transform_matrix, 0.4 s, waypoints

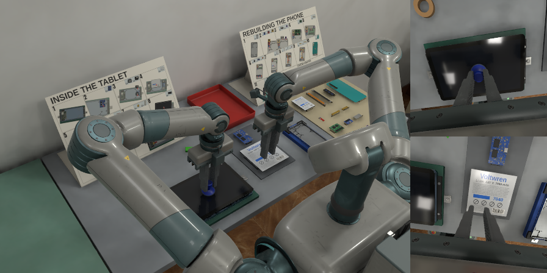R 461 -206 70, 0 0 -100, 1 -100 0, 24. L 461 37 65, 0 1 -100, 0 -100 -1, 22. Camera -208 574 1022, 59 -46 -66, -59 -81 3
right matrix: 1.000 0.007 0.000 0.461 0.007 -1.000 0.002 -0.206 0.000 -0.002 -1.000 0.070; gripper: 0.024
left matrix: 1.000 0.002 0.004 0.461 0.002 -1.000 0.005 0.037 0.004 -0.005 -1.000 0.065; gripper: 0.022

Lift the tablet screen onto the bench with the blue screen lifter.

right matrix: 1.000 0.007 -0.001 0.461 0.007 -1.000 0.001 -0.206 0.000 -0.001 -1.000 0.070
left matrix: 0.898 0.440 -0.002 0.498 0.440 -0.898 0.004 0.114 0.000 -0.004 -1.000 0.076; gripper: 0.000
